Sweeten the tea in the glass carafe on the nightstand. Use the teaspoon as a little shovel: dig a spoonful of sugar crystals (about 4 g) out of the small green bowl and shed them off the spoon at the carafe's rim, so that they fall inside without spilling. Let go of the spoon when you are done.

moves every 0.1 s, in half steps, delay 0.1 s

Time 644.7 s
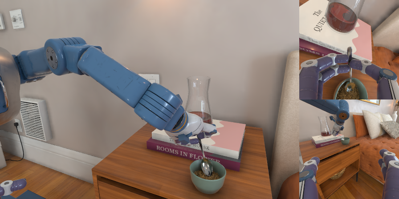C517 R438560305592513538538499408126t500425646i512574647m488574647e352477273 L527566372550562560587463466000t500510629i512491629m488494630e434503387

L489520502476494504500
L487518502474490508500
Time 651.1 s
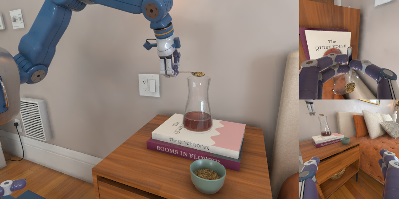C517 R438560305592513538538499408126t500425646i512574647m488574647e352477273 L516527420525587542544451575000t500510629i512491629m488495630e425456428

L498496501534504501500
L498494501534506501500
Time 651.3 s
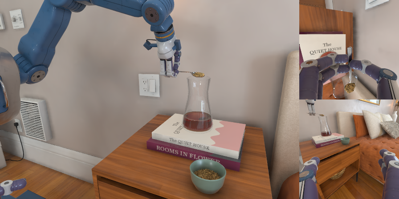C517 R438560306592513538538499408126t500425646i512574647m488574647e352477274 L516526421525581553546442568000t500510629i512491629m488495630e426458423

L498494501534508501500
L499494503534508501500
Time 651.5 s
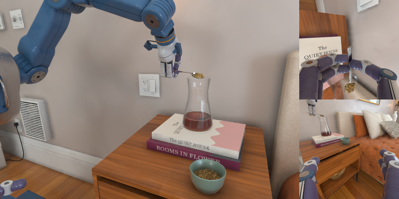C517 R438560305592513538538499408126t500425646i512574647m488574647e352477274 L516526421525576560547436561000t500510629i512491629m488495630e427460419

L499494503534510501500
L498494501533510499500
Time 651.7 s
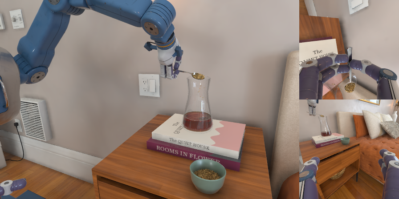C517 R438560305592513538538499408126t500425646i512574647m488574647e352477274 L517525421527566570549428548000t500510629i512491629m488495630e427462415

L498494501533510499500
L498496501533512499500
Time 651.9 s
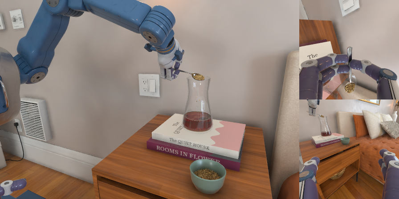C517 R438560305592513538538499408126t500425646i512574647m488574647e352477274 L517524421530557577551422537000t500510629i512491629m488495630e427464412

L499496503532514497500
L498494501532514497500
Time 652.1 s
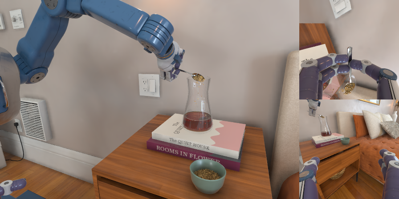C517 R438560305592513538538499408126t500425646i512574647m488574647e352477273 L518524421532549581552419528000t500510629i512491629m488495630e427465409

L498494501534514496500
L498494501532514497500
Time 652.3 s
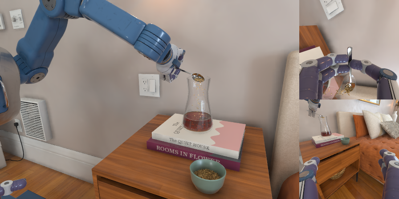C517 R438560306592513538538499408126t500425646i512574647m488574647e352477273 L518523421538536585553416512000t500510629i512491629m488495630e427466407

L500494500531514496500
L499494503531516496500
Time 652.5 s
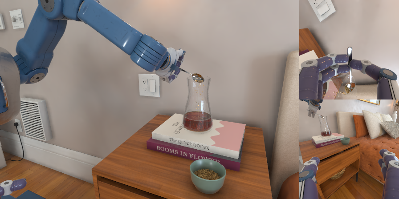C517 R438560305592513538538499408126t500425646i512574647m488574647e352477273 L519522421543526587553415499000t500510629i512491629m488495630e427467405

L499496503531516496500
L498496501531516496500
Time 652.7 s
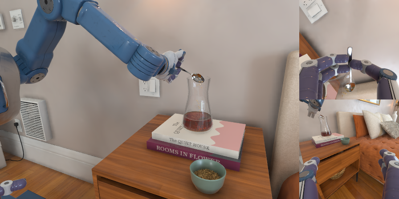C517 R438560305592513538538499408126t500425646i512574647m488574647e352477273 L519522421548515586551415486000t500510629i512491629m488495630e427468404

L500496500529516497500
L498496501524514496500
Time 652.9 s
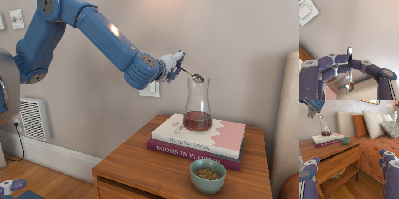C517 R438560306592513538538499408126t500425646i512574647m488574647e352477273 L519521421553504585549417474000t500510629i512491629m488495630e427469403

L498496501518510498500
L497496502509506499500
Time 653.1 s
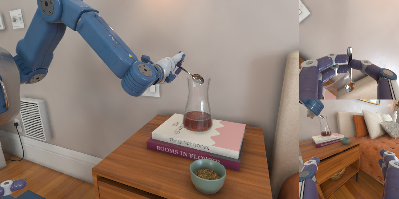C517 R438560305592513538538499408126t500425646i512574647m488574647e352477273 L520521421558496582546419463000t500510629i512491629m488495630e428469403

hold
hold
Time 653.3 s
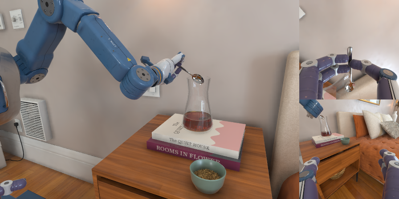C517 R438560305592513538538499408126t500425646i512574647m488574647e352477273 L520521421560492580545421459000t500510629i512491629m488495630e428470403

hold
hold
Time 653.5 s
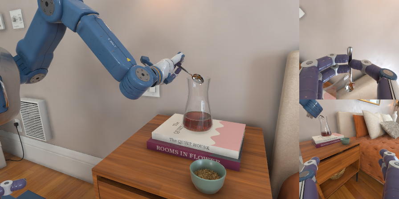C517 R438560305592513538538499408126t500425646i512574647m488574647e352477273 L520521421560492580545421459000t500510629i512491629m488495630e428469403

L498482501
L498462501
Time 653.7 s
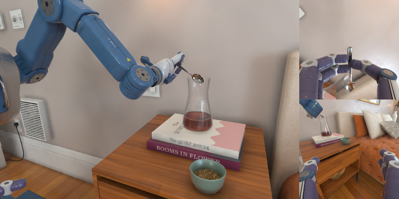C517 R438560305592513538538499408126t500425646i512574647m488574647e352477273 L520521421560492580545421459000t500510629i512491629m488495630e428469403

L500438500
L502418499498498501500
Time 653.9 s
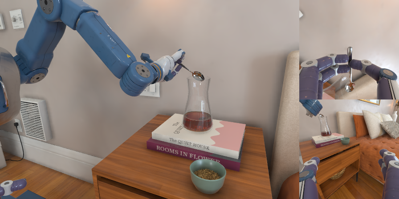C517 R438560305592513538538499408126t500425646i512574647m488574647e352477273 L520518421560492580545421459000t500510629i512491629m488495630e427468404

L504404502496494508500
L504402507490492514500
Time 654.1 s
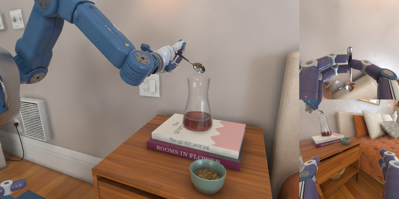C517 R438560305592513538538499408126t500425646i512574647m488574647e352477273 L521511421560493580545421459000t500510629i512491629m488495630e424464405

L498426511485492520500
L492454513479492526500
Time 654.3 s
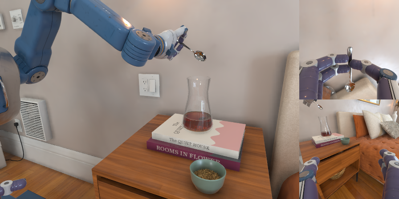C517 R438560305592513538538499408126t500425646i512574647m488574647e352477273 L521501421558497582549422462000t500510629i512491629m488495630e421460408

L488486511479494529500
L487504509479496529500
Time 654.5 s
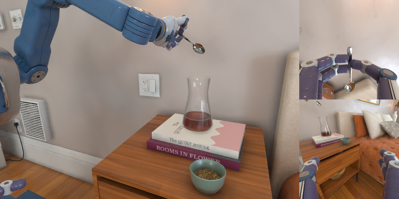C517 R438560306592513538538499408126t500425646i512574647m488574647e352477273 L521494422554511584559425471000t500510629i512491629m488495630e419457410

L486518505477498530500
L486528497476500529500
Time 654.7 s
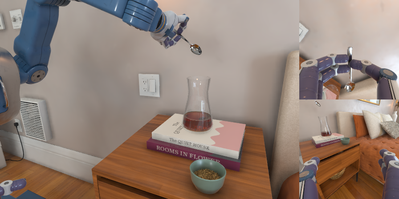C517 R438560305592513538538499408126t500425646i512574647m488574647e352477273 L520495423550523583568430478000t500510629i512491629m488495630e418456412

L486534493476502529500
L483538490476504529500
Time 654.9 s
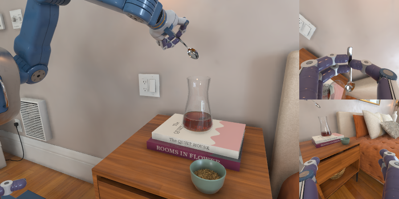C517 R438560306592513538538499408126t500425646i512574647m488574647e352477273 L519498423547536581575436484000t500510629i512491629m488495630e417455413

L483542485475506527500
L482546481473508528500
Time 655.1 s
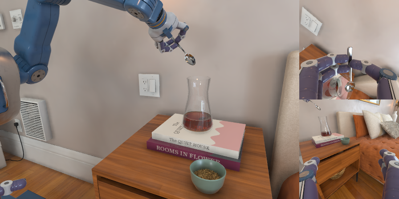C517 R438560305592513538538499408126t500425646i512574647m488574647e352477273 L517502421544548576582443489000t500510629i512491629m488495630e417455414

L481548476472508526500
L480548475474508525500
